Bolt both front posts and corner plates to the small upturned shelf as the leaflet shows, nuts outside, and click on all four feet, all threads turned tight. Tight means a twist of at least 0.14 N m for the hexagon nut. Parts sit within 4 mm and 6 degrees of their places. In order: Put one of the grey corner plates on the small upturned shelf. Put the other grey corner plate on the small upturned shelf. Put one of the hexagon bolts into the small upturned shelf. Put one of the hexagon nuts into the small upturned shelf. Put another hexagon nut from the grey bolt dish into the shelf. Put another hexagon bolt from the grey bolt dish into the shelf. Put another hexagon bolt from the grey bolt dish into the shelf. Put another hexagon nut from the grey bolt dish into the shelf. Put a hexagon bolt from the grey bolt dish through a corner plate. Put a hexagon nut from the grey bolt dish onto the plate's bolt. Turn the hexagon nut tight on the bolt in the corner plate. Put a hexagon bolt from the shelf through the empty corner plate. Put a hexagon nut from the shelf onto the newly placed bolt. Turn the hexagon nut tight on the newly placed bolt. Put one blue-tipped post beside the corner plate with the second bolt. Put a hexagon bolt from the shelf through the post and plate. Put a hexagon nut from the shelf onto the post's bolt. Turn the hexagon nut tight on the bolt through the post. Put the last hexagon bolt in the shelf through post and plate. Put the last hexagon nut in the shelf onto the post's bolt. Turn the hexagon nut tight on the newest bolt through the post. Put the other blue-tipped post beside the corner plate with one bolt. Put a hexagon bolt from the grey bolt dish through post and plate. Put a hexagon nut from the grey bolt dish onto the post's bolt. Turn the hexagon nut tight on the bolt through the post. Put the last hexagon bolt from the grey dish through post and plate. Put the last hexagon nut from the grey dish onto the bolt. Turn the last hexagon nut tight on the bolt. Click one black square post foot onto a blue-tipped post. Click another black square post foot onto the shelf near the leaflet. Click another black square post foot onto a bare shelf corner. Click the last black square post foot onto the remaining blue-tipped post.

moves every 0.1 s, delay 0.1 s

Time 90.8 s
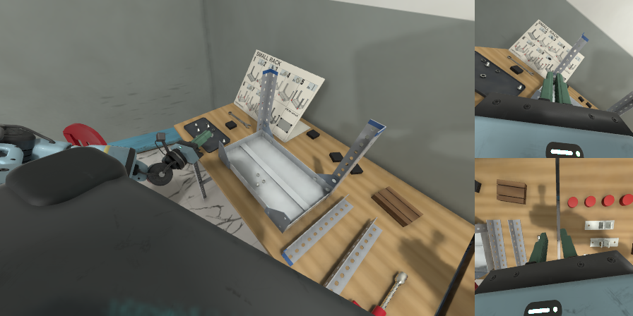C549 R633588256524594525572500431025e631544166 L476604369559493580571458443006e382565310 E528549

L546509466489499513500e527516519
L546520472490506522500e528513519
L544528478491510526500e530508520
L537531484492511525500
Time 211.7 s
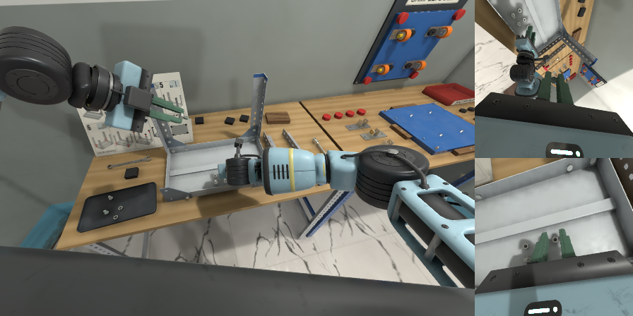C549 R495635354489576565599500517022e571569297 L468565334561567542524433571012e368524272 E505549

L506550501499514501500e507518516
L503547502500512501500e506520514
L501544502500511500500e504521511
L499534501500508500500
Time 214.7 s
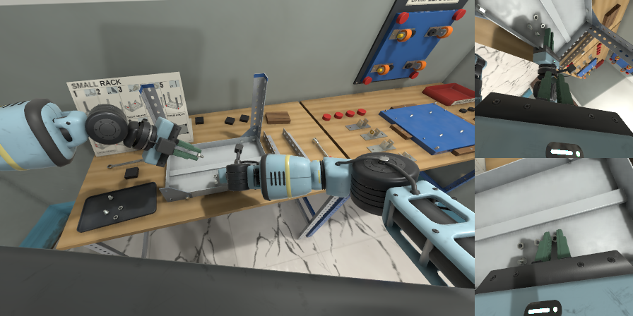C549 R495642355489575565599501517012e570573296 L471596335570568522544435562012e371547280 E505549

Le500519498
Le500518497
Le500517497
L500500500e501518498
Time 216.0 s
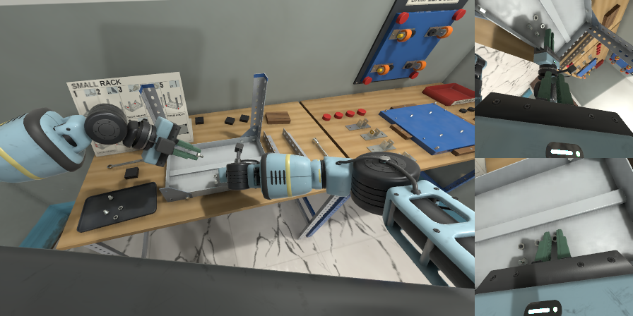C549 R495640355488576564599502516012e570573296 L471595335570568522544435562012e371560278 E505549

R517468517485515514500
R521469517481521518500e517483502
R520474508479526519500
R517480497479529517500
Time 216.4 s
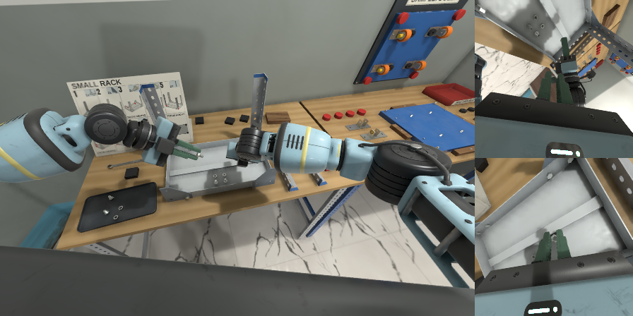C549 R502627361485586549597523488012e576566297 L471595335570568522544435562012e371560278 E505549

R514487486480531515500
R511491480482533513500 L506505503500501504500
R509496475484535511500 L520518509500503512500
R507500472487535510500e513506495 L532529516499507519500
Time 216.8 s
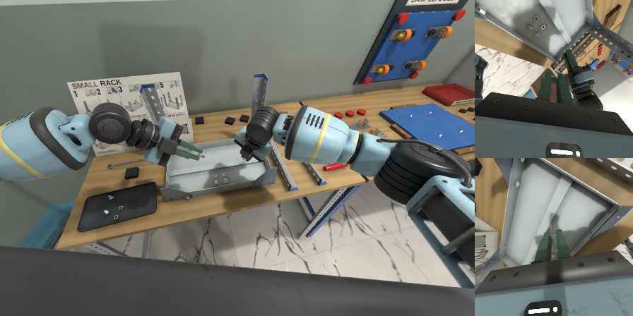C549 R508621355483594530572532439012e581565296 L473597336567571521548437561012e372560279 E505549

R506504471489535510500e515508494 L538532519498511521500
R504504472491535510500 L539530520498513520500
R502506472493534510500 L539528519499515516500
R502506473495534510500 L539526519499515510500
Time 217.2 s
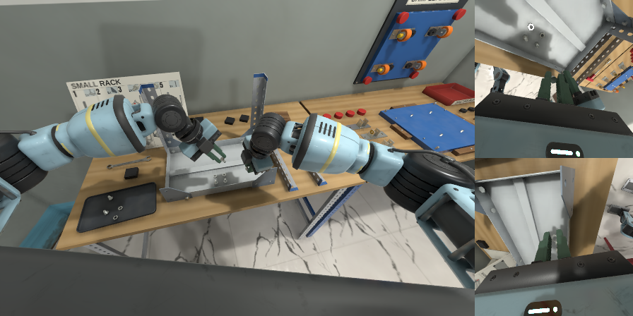C549 R510622342483596524527528408012e587569293 L489611344546588509573456552012e394562298 E505549

R502508474496534510500 L541526517498516504500
R501508476496535511500 L541527515498516499500
R501509478497535512500 L540527513499516493500
R500509479499535513500 L536527509500515489500
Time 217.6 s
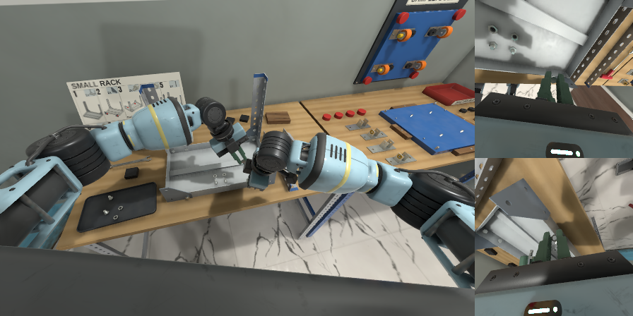C549 R510626331480594527474522406012e592577288 L506622351543590496586461534012e419566307 E505549

R501510481499536514500 L531527505501513487500
R501510483501536515500 L524522502501510488500
R503511484504534516500 L512512500501505494500
R505512488509531516500e510527472 L503503500501502498500
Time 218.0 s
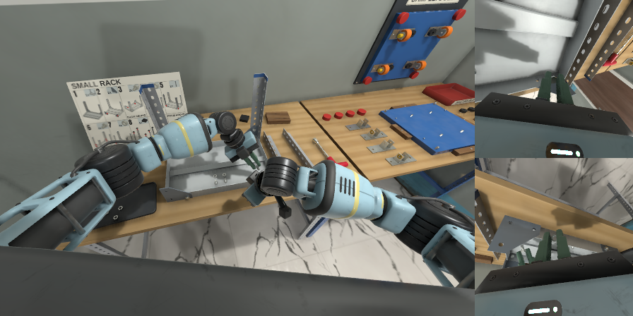C549 R511630324478589539427511433012e596589280 L519632352555582487583447518012e434576306 E505549

R507513496514526514500
R509513508518523512500
R512510521518522511500
R512505524515517509500
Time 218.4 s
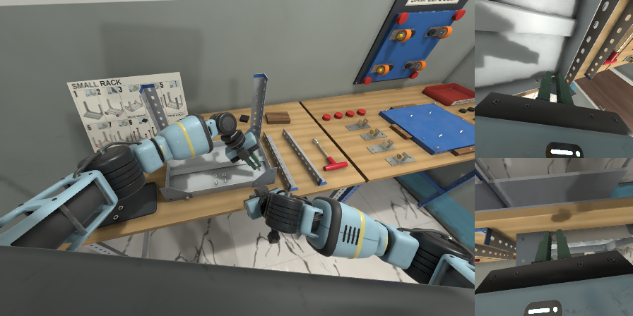C549 R514635324480574564406503467012e599601268 L519632353556582487583447517012e435577306 E505549

R507502515509509504500
hold
hold
L486498502502509510500
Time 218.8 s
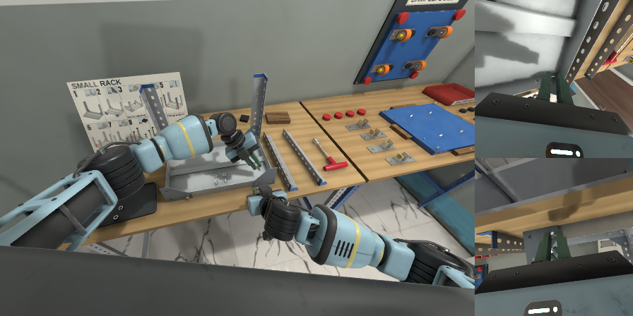C549 R517636330485565574402500479012e599605263 L519632353556582487583447517012e435577306 E505549

L472496503505518519500e511474509
R500499500 L465497501505521523500
L462503497503521522500
L466507495501521520500
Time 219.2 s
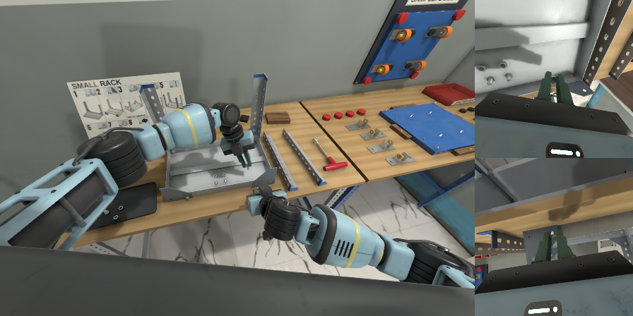C549 R517636330485566574402500479012e598605263 L507631353529594482595470493012e438569308 E505549

L471510495500519519500
L478513496500518517500
L484514497499516515500
L491509498499510509500
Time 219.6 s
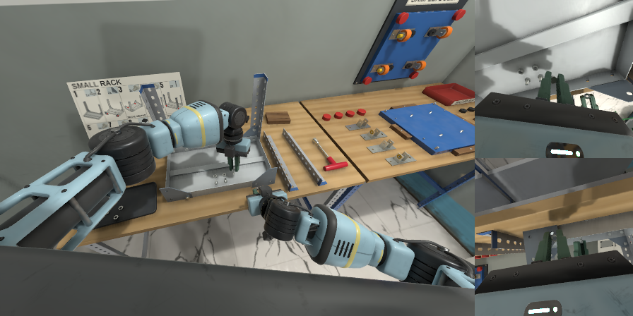C549 R517636330485566574402501479012e598605263 L495636352497598478594495466012e444566309 E505549

hold
hold
hold
L500506500500500500507
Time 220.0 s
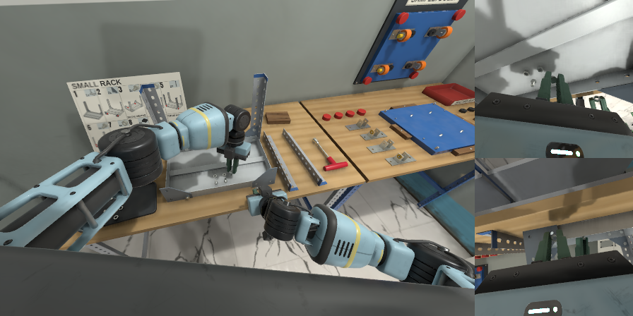C549 R517636330485566574402501479012e599605263 L494637351491597478592500461012e449566308 E505549

L499511500
L499511500
L499508500
L499506500
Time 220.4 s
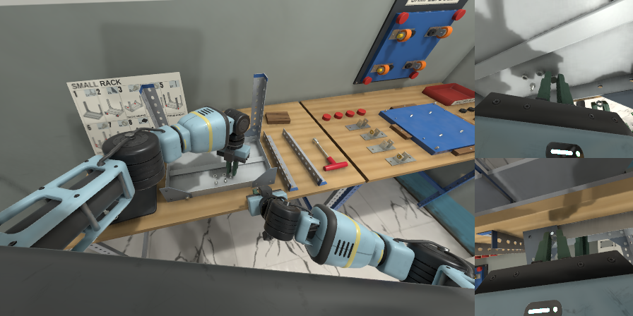C549 R517636330485566574402501479012e598605263 L494641351491597478592500461013e450568307 E505549

L500505501
L500504502
L501505503502499500500
L501505503504499499500
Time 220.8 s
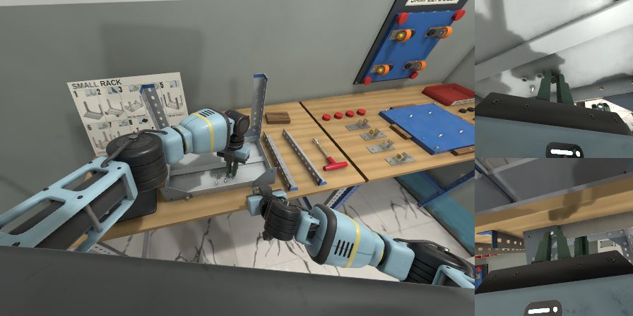C549 R517636330485566574402501479012e598605263 L494642352491597478592500461013e451569307 E505549

L501505503505500498507
L500504502506500497500
L500503501506500497500e482498503
L500503500506500498500
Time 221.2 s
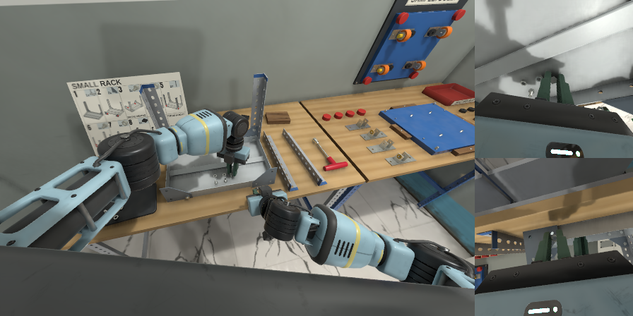C549 R517636330484566574402500479012e598605263 L494643353494599485592500461013e447569308 E505549

L500503500506500498500
L500503500506500498500
L500502500505500497500
L500502500505500497500
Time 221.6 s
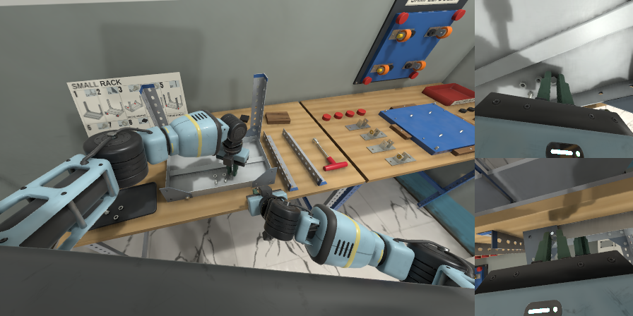C549 R517636330484566574402500479012e599605263 L494643353497600494592501461013e440568308 E505549

L500502500506500497500
L500502500506500498500
L500502500505500498500
L500502500505500498500
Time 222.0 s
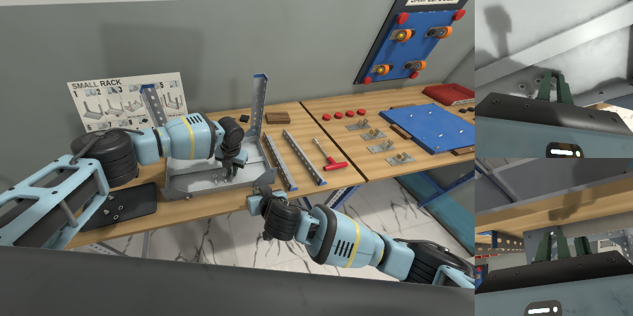C549 R517636330485566574402501479012e599605263 L494643354501600502592500461013e435568309 E505549

L500502500505499498500
L500502500504500498500
hold
L499502499500500500500
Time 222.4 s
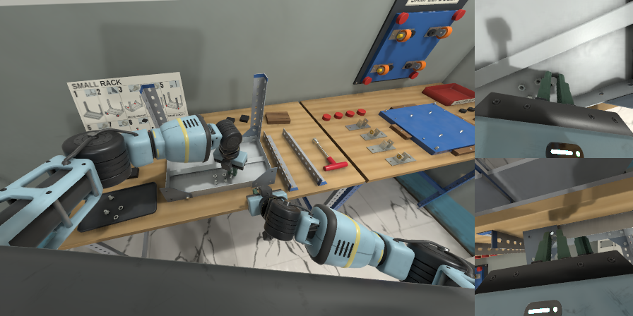C549 R517636330485566574402501479012e599605263 L494643354503600508592500461013e431568308 E505549

hold
hold
L500502500500500500490
hold
hold
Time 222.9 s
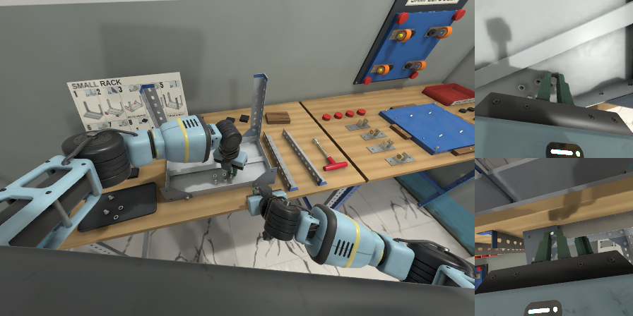C549 R517636330485566574402501479012e599605263 L494643354503600508592500461012e431568308 E505549

L500500499
L499495499
L499489500
L500485501
L501486500
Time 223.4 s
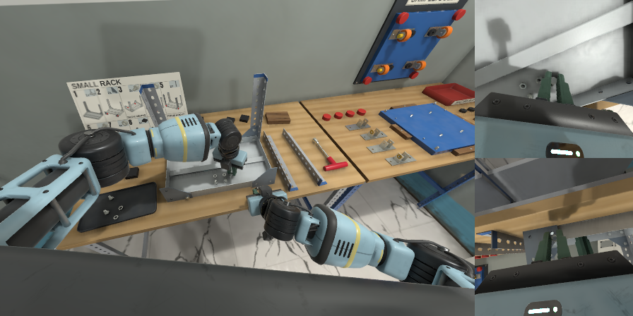C549 R517636330484566574402501479012e599605263 L494641353503600508592500461012e430567308 E505549

L500492500
hold
L500500500
hold
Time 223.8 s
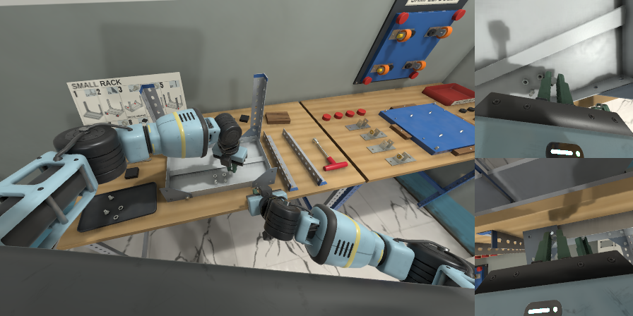C549 R517636330485566574402501479012e599605263 L494638353503600508592500461012e429566309 E505549

L503499500499498499500
L518495502498489495500e511498502
L535491503495480489500
L545493503492478484500
L545498502489480481500
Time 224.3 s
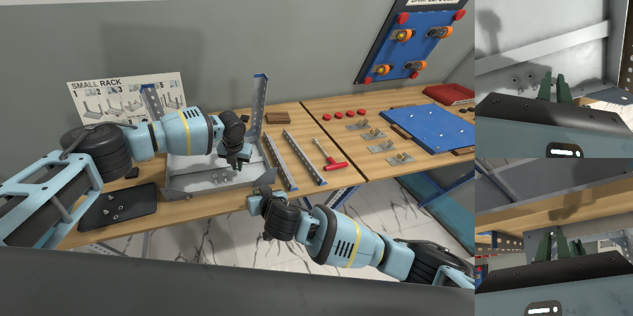C549 R517636329485566574402501479012e599605263 L502635354510599506597491476012e434565309 E505549

L536499500487484479500
L525496498486487478500
L512491495486489479500
L503489494487491481500
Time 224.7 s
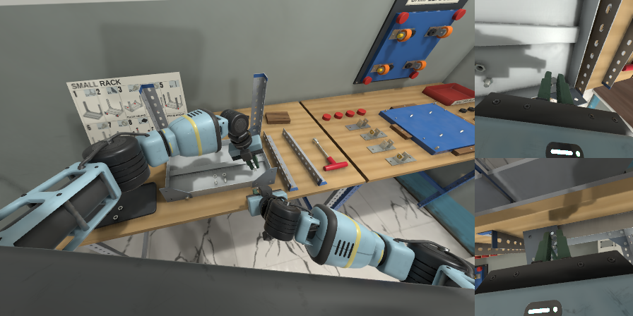C549 R517636329484566574402500479012e598605263 L518634354539592494592461504012e439572307 E505549

L499492496492495488500
hold
L501499499
hold
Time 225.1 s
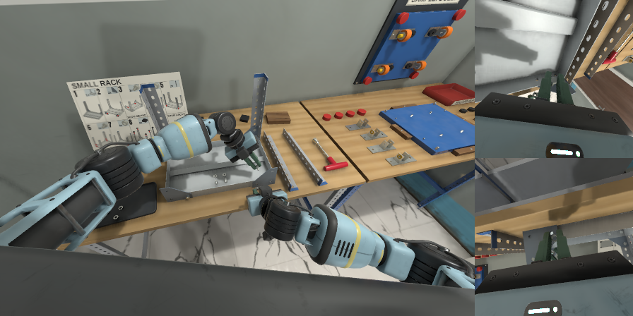C549 R517636329485566574402501479012e599605263 L519631352556582487583447518012e434577305 E505549

R501501501 L500502499
R505504506 L498509497499501500500
R511506511500500501500 L496517495497503499500e503505498
R514507514 L496521494496504499500
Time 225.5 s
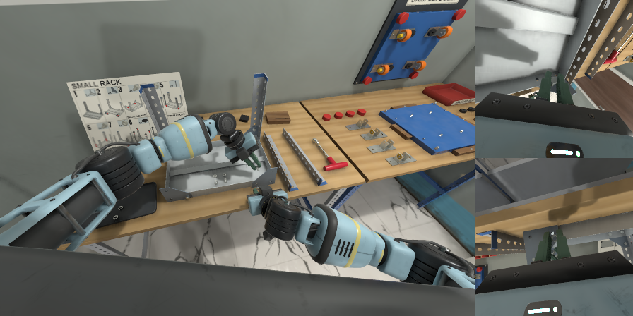C549 R518637330485566574402501479012e599605263 L518632351555582486583447517012e434578305 E505549

R514507514 L497520494497503500500
R512507513 L497517493497502500500
R510506512 L497513493498502500500
R505503510e501495504 L499507493
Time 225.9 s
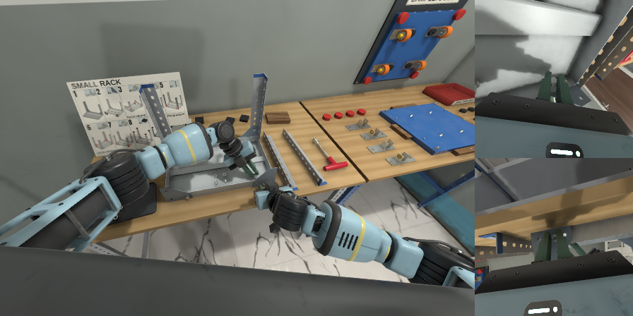C549 R523640336484566574402500479012e602603262 L517641349555581479583447516012e436581304 E505549

R501501508 L501502494
R499500504 L501501496
hold
hold
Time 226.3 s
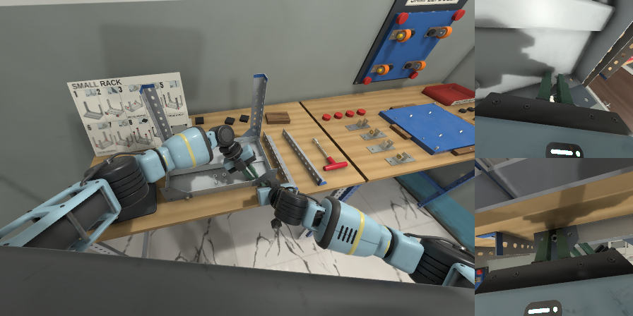C549 R525640340484566574402500479012e603602264 L517643347555581478584447516012e435582303 E505549

hold
R499501501 L500501499
L500501498
R499500500 L500501497
L501501496
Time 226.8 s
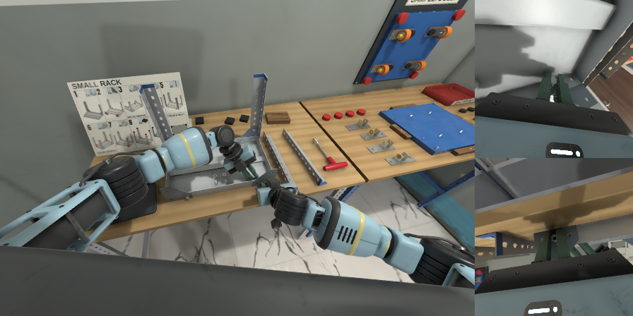C549 R525641339484566574402500479012e603602263 L517643346555581478584447516012e435582303 E505549

L501501494
L501501493
L501501494
L501501494
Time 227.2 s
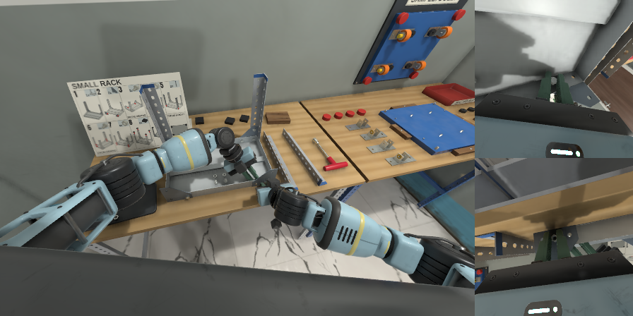C549 R525640339484565574402500479012e603602263 L517643344555581478583447516012e433583303 E505549

hold
hold
R502501493
R502501486
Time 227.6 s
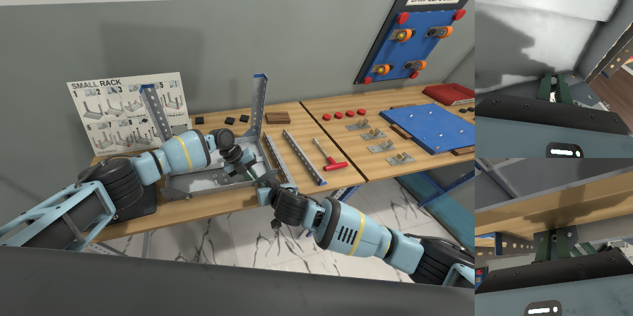C549 R525640339484566574402500479012e603602263 L517643343555581479583447516012e432583302 E505549

R499500485500500498500
R495499489501500495500
R489499492502500492500
R486499496502500491500
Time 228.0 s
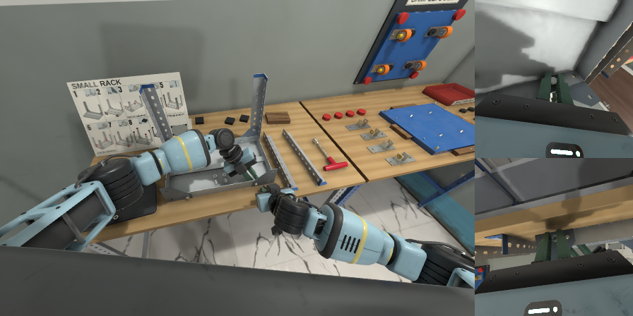C549 R524641334486566574402503479012e603603261 L517643343555581479583447516012e432583302 E505549

R487498499502500492500
R490499502501500494500
R494500503501500497500e491499508
R497501504
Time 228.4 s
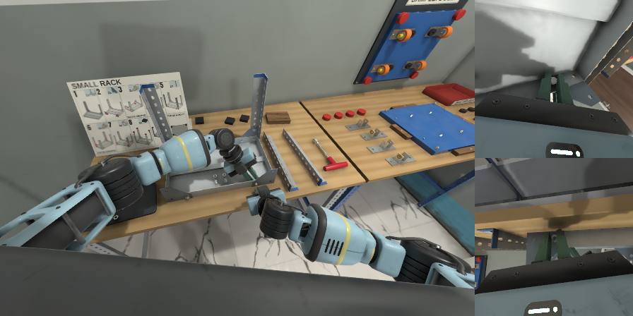C549 R519640333493565576403515479012e595605264 L517643343555581479583447516012e432583302 E505549

R499501504500500500500
R499500505
R499500505
R499500504500500501500
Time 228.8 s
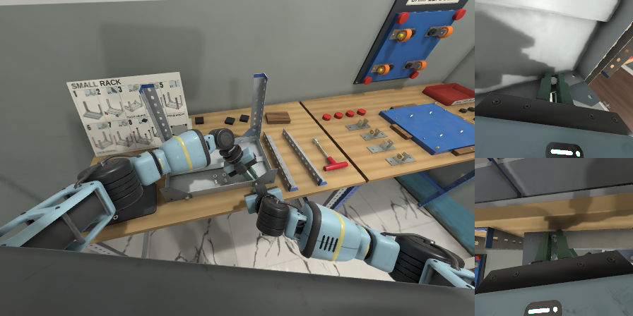C549 R518641335494565576403516479012e594605266 L517642343555581479583447516012e432583302 E505549

R499499502499500506500
R499499500498500511500
R500500499497500513500
R500500499497500513500
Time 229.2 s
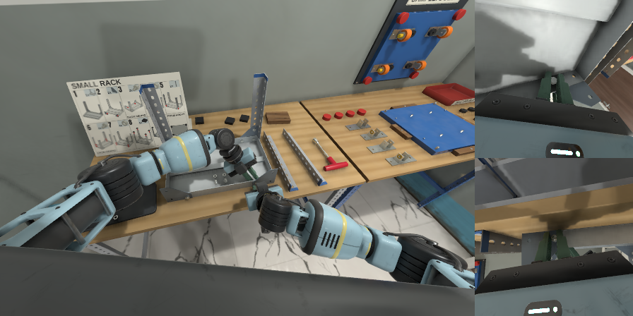C549 R518641336489566575402507479012e596605265 L517642343555581479583447516012e432583302 E505549

R500500499497500513500
R499499500498501513500
R499500500499501508500
R500500499500500503500
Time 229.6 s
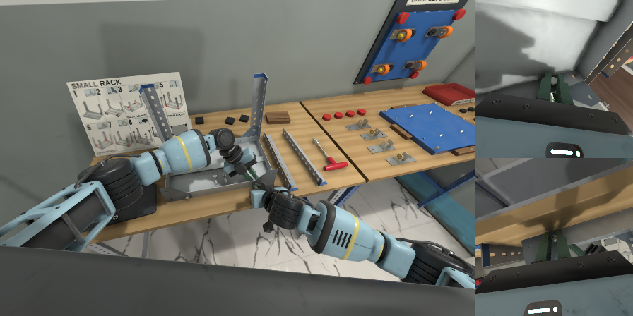C549 R517641336476565572403487479012e600605261 L517642343555581479583447516012e432583302 E505549

hold
R500499500
R500499500500500499500
R500500500501500494500e496497507
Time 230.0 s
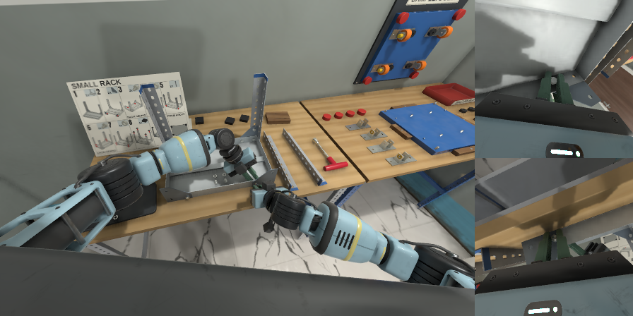C549 R517641336474565572403484479012e600605261 L517642343555581479583447516012e432583302 E505549

R500500501502500489500
R500500501503500487500
R501500501503500486500
R501500501503500486500
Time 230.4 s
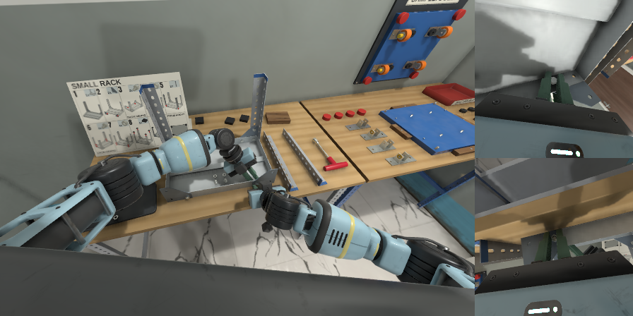C549 R517641337483565574402498479012e598605264 L517642343555581479583447516012e432583302 E505549

R501499501502500488500 L501501496499501500500
R500499501501500497500
R500500501499500507500
R500500501498500512500
